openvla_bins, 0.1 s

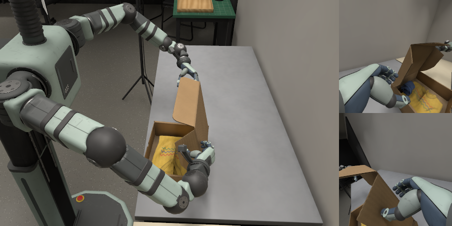R 84 113 943, -39 -21 90, 91 -25 34, 50, tips 13 8 104, 18 71 105, 3 70 105, -10 71 103. L 71 -117 1254, -34 89 -29, -91 -24 34, 50, tips 12 -8 105, 18 -70 105, 4 -70 105, -11 -71 102. Base. Camera 1702, 0 -78 -63

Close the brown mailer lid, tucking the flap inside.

128 128 128 128 128 128 154 128 128 128 128 128 128 128 128 128 128 128 128 134 130 124 124 129 129 159 128 128 128 128 128 128 128 128 128 128 128 128 128 128 128
